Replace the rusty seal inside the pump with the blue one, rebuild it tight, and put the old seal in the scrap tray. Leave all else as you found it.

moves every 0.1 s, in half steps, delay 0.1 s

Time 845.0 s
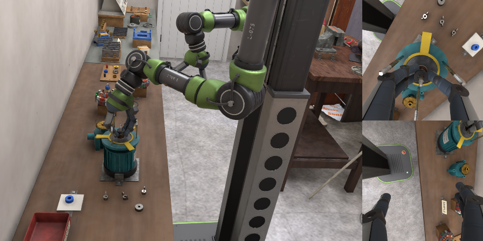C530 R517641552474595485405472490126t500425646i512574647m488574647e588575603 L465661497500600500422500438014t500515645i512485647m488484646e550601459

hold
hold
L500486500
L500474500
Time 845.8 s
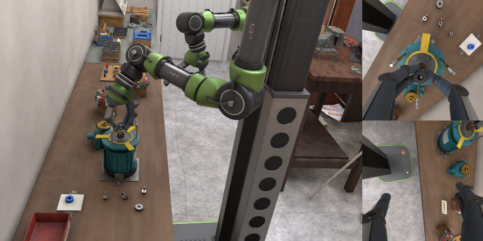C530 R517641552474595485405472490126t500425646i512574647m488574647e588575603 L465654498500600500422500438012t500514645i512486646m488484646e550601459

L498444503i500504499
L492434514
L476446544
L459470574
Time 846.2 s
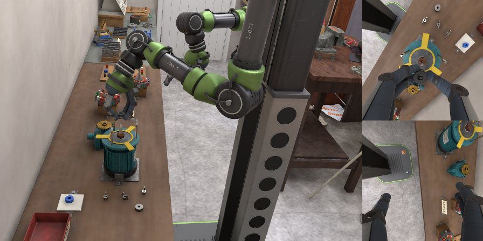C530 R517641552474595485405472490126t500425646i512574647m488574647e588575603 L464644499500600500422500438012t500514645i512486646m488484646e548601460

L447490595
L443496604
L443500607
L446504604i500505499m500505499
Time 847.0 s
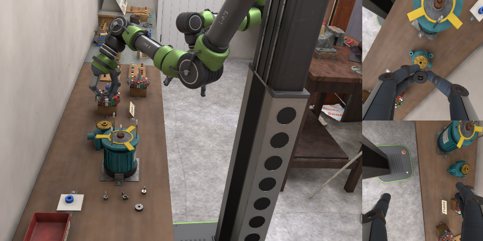C530 R517641552474595485405472490126t500425646i512574647m488574647e588575603 L445648534500600499422500438011t500514645i512486646m488484646e523594484

L496612509
L500608500
L504590498
L502566497
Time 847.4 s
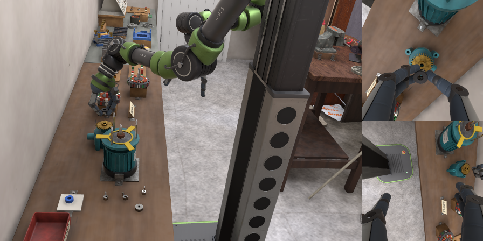C530 R517641552474595485405472490126t500425646i512574647m488574647e588575603 L444667536500600500422500438011t500514645i512486646m488485646e518591489

L502544497
L501526498
L501510498
hold
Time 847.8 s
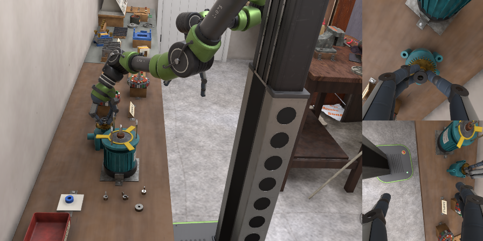C530 R517641552474595485405472490126t500425646i512574647m488574647e588575603 L444675536500600500422500438011t500514645i512486646m488485646e516589491

hold
hold
Lm500505498
Lt500497499i500502499m500502499
Lt500501500i500499500m500499500
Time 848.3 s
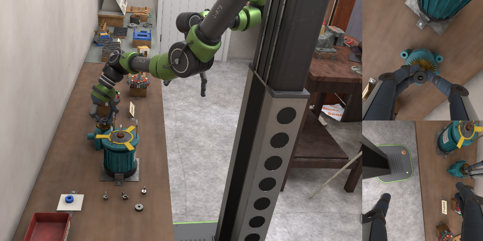C530 R517641552474595485405472490126t500425646i512574647m488574647e588575603 L444675536500600500422500438011t500514645i512486646m488485646e516589491

Lt500502500i500498500m500498500
Lt500503500i500497500m500497500
Lt500504500i500496500m500496500
Lt500508500i500492500m500493500
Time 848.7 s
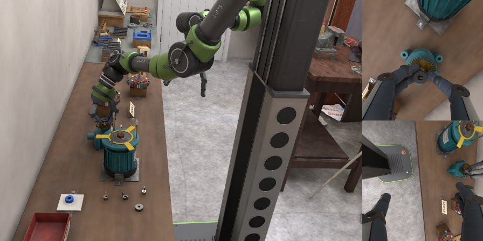C530 R517641552474595485405472490126t500425646i512574647m488574647e588575603 L444675536500600500422500438016t500516645i512484646m488482646e516589491

Lm500495500
hold
Lt500503500
hold
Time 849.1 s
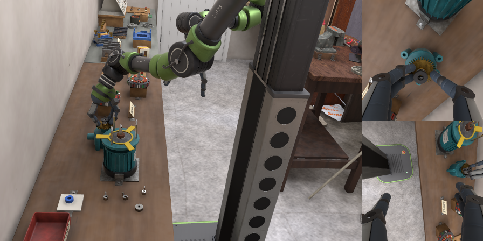C530 R517641552474595485405472490126t500425646i512574647m488574647e588575603 L444675536500600500422500438031t500524645i512477646m488476646e516589491

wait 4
L501490498
L501476498
L501454498
L502432497
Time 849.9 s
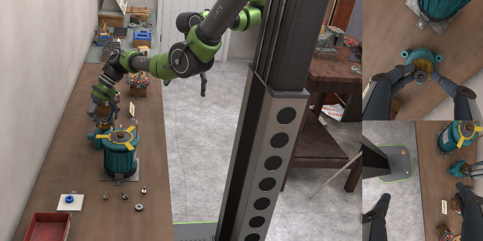C530 R517641552474595485405472490126t500425646i512574647m488574647e588575603 L444674536500600500422500438032t500525645i512476646m488476646e517589491

L502408497
L503390495
L510384483
L523392460
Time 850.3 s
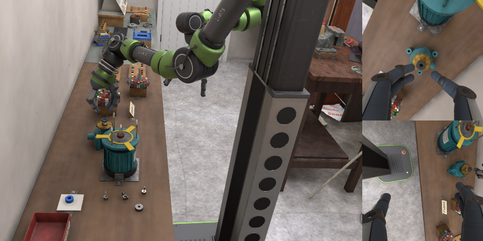C530 R517641552474595485405472490126t500425646i512574647m488574647e588575603 L444659536500600500422500438032t500525645i512476646m488476646e520592488

L539418432
L552450410
L561478394
L563492388
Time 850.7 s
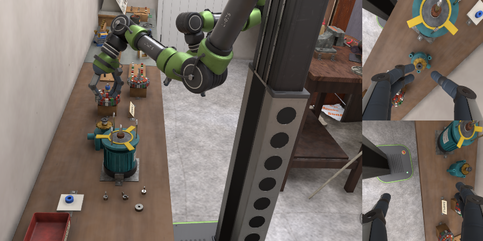C530 R517641552474595485405472490126t500425646i512574647m488574647e588575603 L449643526499600501422500438032t500525645i512476646m488476646e527596479

L564498386
L562502389
L551516408
L534538438
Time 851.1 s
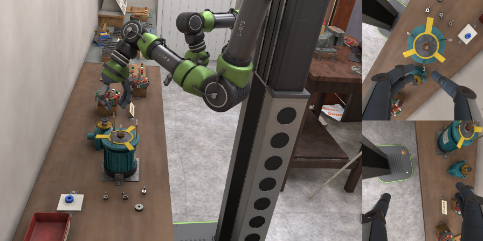C530 R517641552474595485405472490126t500425646i512574647m488574647e588575603 L461642506500600501422500438032t500525645i512476646m488476646e542600465

L518554468
L508562489
L501564498
L500564500
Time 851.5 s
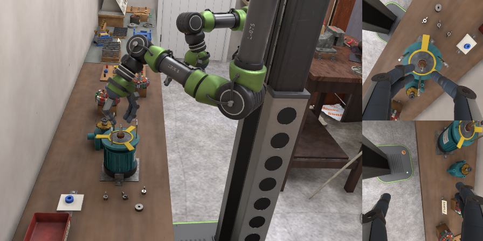C530 R517641552474595485405472490126t500425646i512574647m488574647e588575603 L465650498500600500422500438032t500525645i512476646m488476646e550601459

L500556500
L501546498
L501528498
L501514498
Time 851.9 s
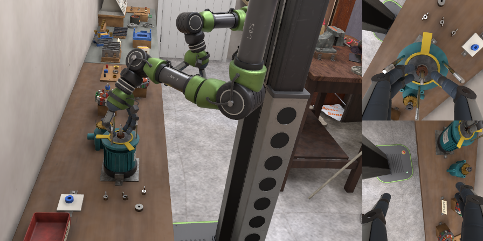C530 R517641552474595485405472490126t500425646i512574647m488574647e588575603 L465661498500600500422500438032t500525645i512476646m488476646e550601459

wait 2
Li500501500m500501500
L500500500t500496500i500504500m500504500
hold
Li500504500m500504500
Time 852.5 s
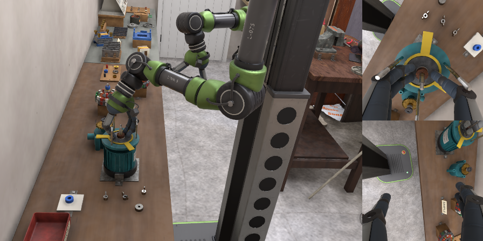C530 R517641552474595485405472490126t500425646i512574647m488574647e588575603 L465662498500600500422500438030t500525645i512477646m488477646e550601459

Lt500496500i500504500m500504500
Li500504500m500504500
Lt500496500i500504500m500504500
Lt500496500i500504500m500504500
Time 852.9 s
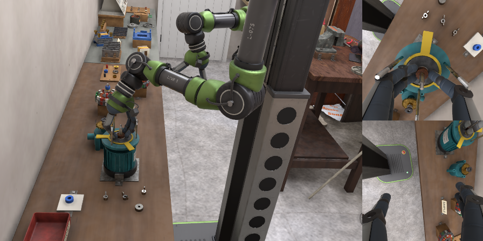C530 R517641552474595485405472490126t500425646i512574647m488574647e588575603 L465662498500600500422500438022t500520645i512482646m488482646e549601459

Lt500499500i500501500m500501500
Lt500486494i500511496m500511496
Lt500474487i500520491m500520491
Lt500468481i500525487m500525487
Lt500470482i500523488m500524488
Lt500470483i500524489m500525488
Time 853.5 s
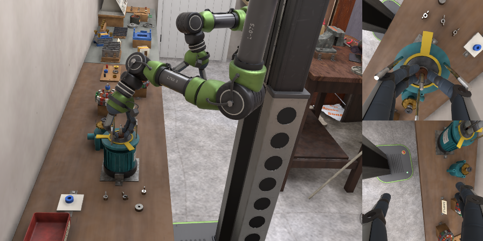C530 R517641552474595485405472490126t500425646i512574647m488574647e588575603 L465663498500600500422500438014t500516644i512486645m488485646e549601459

Lt500471484
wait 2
L500486500
L500472500
L500462500
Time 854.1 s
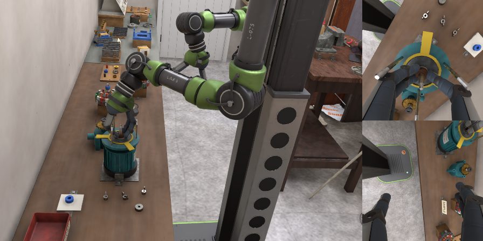C530 R517641552474595485405472490126t500425646i512574647m488574647e588575603 L465662498500600500422500438013t500515643i512486646m488485646e549601459

L502456501i500524488m500527487
L502456501
L502450501
L502446501500498500500
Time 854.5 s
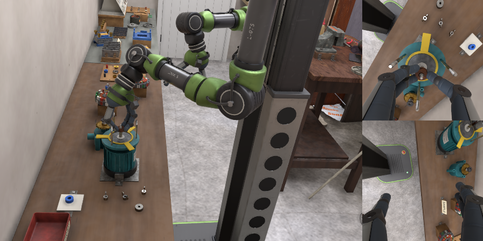C530 R517641552474595485405472490126t500425646i512574647m488574647e588575603 L465655498500600500422500438013t500515643i512486646m488485646e550601459

L500440497500496500500
L494442481500492500500
L485452460498488499500
L471468430498486499500
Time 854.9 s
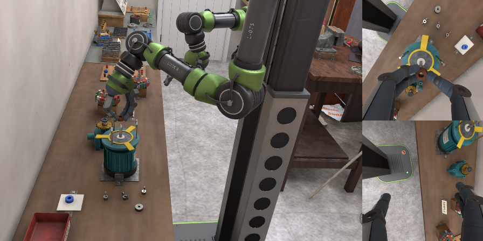C530 R517641552474595485405472490126t500425646i512574647m488574647e588575603 L464645496499600500424500435013t500515643i512486646m488485646e549601460

L461486406500484500500
L455496391500484500500
L453500387500484500500
L451500386500484500500
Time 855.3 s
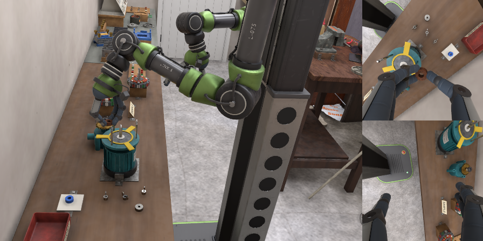C530 R517641552474595485405472490126t500425646i512574647m488574647e588575603 L457642480500600501431500428013t500515643i512486646m488485646e548601460

L453500387500484500500
L453500387497484500500t500472485i500525487m500527486
L453500387497484500500
L451500389499484502500
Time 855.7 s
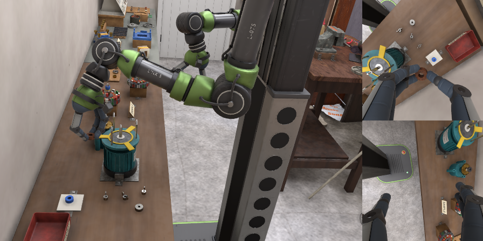C530 R517641552474595485405472490126t500425646i512574647m488574647e588575603 L448642459501600501438501421013t500515643i512486646m488485646e544601461

L451500389499486502500
L453498387499486502500
L453500387497484500500
L454506389497482500500
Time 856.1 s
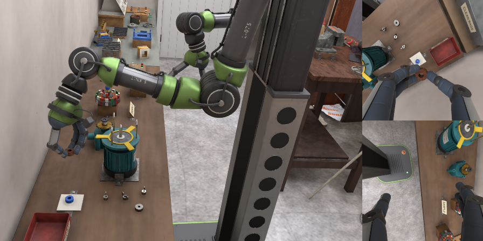C530 R517641552474595485405472490126t500425646i512574647m488574647e588575603 L439642439500600501446501416013t500515643i512486646m488485646e535600459

L455518394499482502500
L460544408499482502500
L469572426500480500500
L483598456500480500500
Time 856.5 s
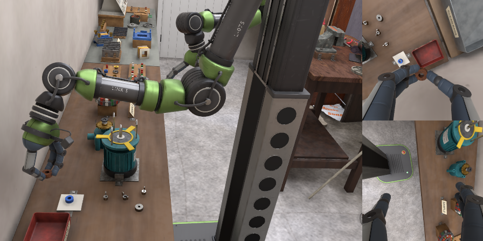C530 R517641552474595485405472490126t500425646i512574647m488574647e588575603 L431647420500600501456501410013t500515643i512486646m488485646e524597455

L493612478499482502500
L499618494497484500500
L503612500497486500500
L503592502
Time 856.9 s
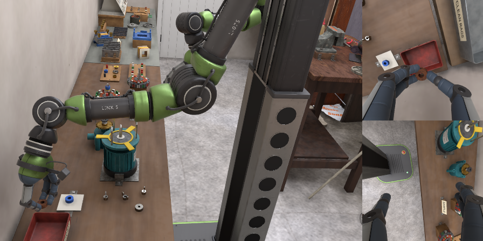C530 R517641551474595485405472490126t500425646i512574647m488574647e588575603 L429668415501600500466501406013t500515643i512486646m488485646e517595452

L503566502
L502536501
Lt500473486m500528485
hold
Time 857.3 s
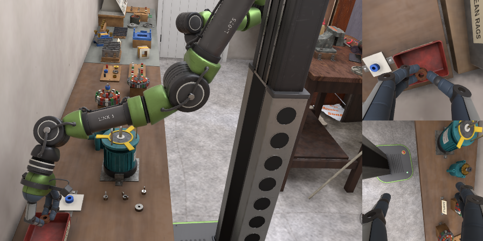C530 R517641551474595485405472490126t500425646i512574647m488574647e588575603 L429679416501600500469500405013t500515643i512486646m488485646e513593451

hold
hold
hold
L502520501
L503542500
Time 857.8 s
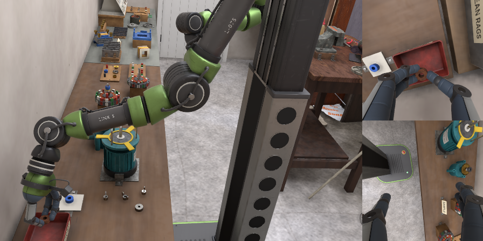C530 R517641552474595485405472490126t500425646i512574647m488574647e588575603 L429679416500600500469500405013t500516643i512486646m488485646e513593451

L503556500
L503556500500500503500
L502552501
L502546501
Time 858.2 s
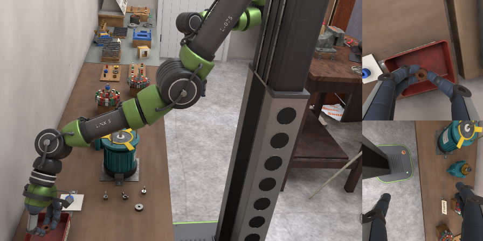C530 R517641551474595485405472490126t500425646i512574647m488574647e588575603 L429689416500600500469500405013t500516643i512486646m488485646e508591450

L502534501
L503524500
hold
hold
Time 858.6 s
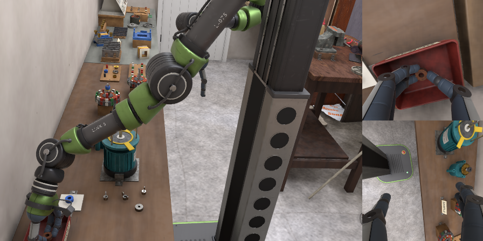C530 R517641551474595485405472490126t500425646i512574647m488574647e588575603 L429696416499600500469500405013t500516643i512486646m488485646e502587448

hold
hold
L502500501t500479491i500519491m500521490
Lt500493497i500507497m500508497
Lt500501500i500499500m500499500
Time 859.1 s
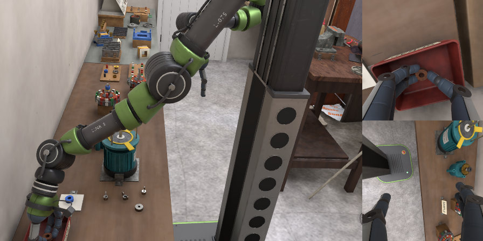C530 R517641552474595485405472490126t500425646i512574647m488574647e588575603 L429696416499600500469500405014t500516644i512486645m488485646e501587448

Lt500501499i500498500m500498500
Lt500501499i500497500m500496500
Lt500502499i500496500m500495500
Lt500505501i500492501m500492501
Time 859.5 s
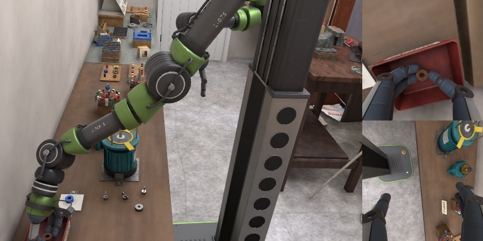C530 R517641552474595485405472490126t500425646i512574647m488574647e588575603 L429696416499600500469500405019t500520643i512484645m488483645e501587448

Lt500506502i500490501m500492501
Lt500504502i500490502m500492502
Li500492501
L503496500i500494501m500495501
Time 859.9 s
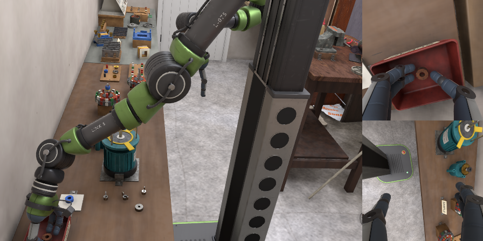C530 R517641552474595485405472490126t500425646i512574647m488574647e588575603 L429696416499600500469500405032t500524645i512476646m488476646e501587448

L503478500m500496501
L503458500m500499500
L502440501t500495499i500505499m500506499
L504436505500502500500t500490497i500510498m500511498
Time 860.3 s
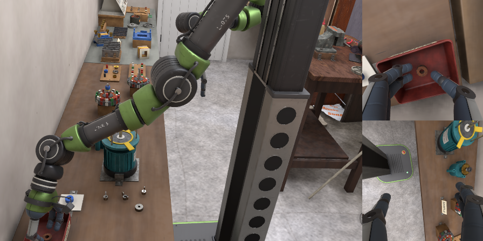C530 R516641551474595485405472490126t500425646i512574647m488574647e588575603 L429691416499600500469500405036t500525645i512471647m488473647e505589449

L506444529500512500500t500499500i500502500m500502500
L509458556500526500500t500505501i500500501
L512474587500536500500
L515488606500538500500
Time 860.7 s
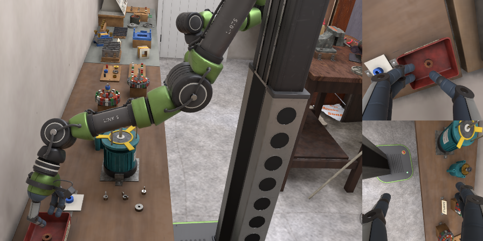C530 R517641551474595485405472490126t500425646i512574647m488574647e588575603 L430682422499600500460500409030t500523645i512476647m488477647e515594453

L516496619500540500500
L516502619500540500500
L514512604501538498500
L511524584503534500500
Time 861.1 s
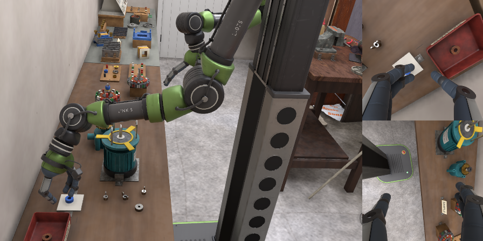C530 R517641552474595485405472490126t500425646i512574647m488574647e588575603 L432681443500600499438499422032t500525645i512476647m488477647e524598459

L508534550503522500500
L504536522
L502526504
hold
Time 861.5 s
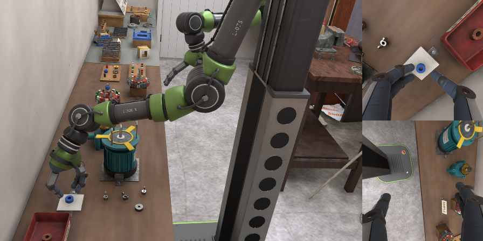C530 R517641552474595485405472490126t500425646i512574647m488574647e588575603 L433687452500600500429500430032t500525645i512476647m488477647e526598461

hold
hold
L501512506
L499524509499502502500
L499530509
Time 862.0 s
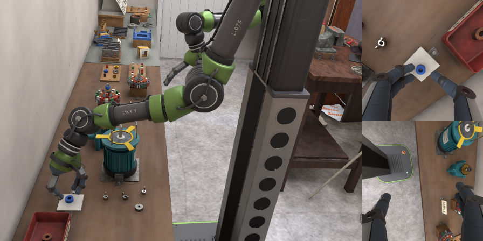C530 R517641552474595485405472490126t500425646i512574647m488574647e588575603 L433689452500600501429500430032t500525645i512476647m488477647e525598461

L500528503
L500524500500500500500
L501518498
L503510500
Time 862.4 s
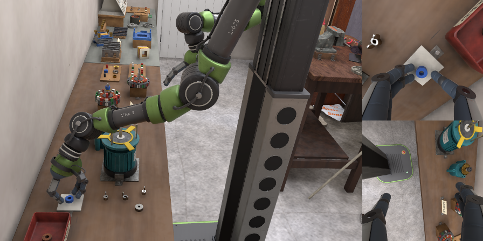C530 R517641552474595485405472490126t500425646i512574647m488574647e588575603 L433694453500600500428500431032t500525645i512476647m488477647e522597461

hold
hold
hold
L500502500t500496500i500504500m500504500
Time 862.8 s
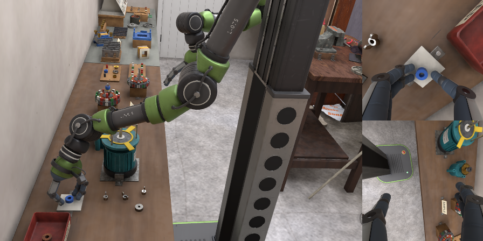C530 R517641552474595485405472490126t500425646i512574647m488574647e588575603 L433695453500600500428500430032t500525645i512476647m488477647e521596461

L499502502i500505500m500505500
Lt500495500
Lt500496500i500505500m500505500
Lt500496500i500505500m500505500
Lt500496500i500505500m500505500
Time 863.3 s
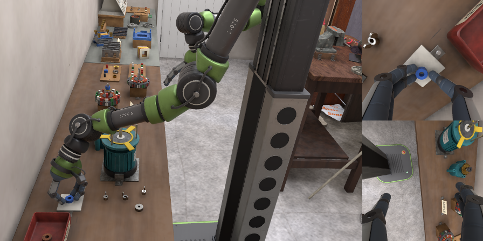C530 R517641552474595485405472490126t500425646i512574647m488574647e588575603 L433695453500600500428500430022t500520645i512481647m488481646e520596461

Lt500498500i500505500m500505500
Lt500499500i500501500m500501500
Lt500494498i500504498m500504498
L501500498t500489496i500507497m500507497
